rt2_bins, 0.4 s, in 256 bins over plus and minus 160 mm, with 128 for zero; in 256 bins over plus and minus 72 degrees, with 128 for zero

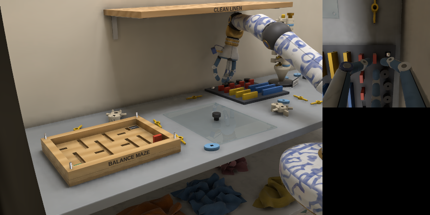R 675 -62 62, 6 24 -97, 85 -52 -8, 24, tips 0 -20 146, 17 10 146, -18 10 146. Base. Camera -435 969 433, 80 -51 -32, -54 -84 -3

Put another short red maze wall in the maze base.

0 128 130 127 126 129 127 212 128 128 128 128 128 128 128 128 128 128 128 128
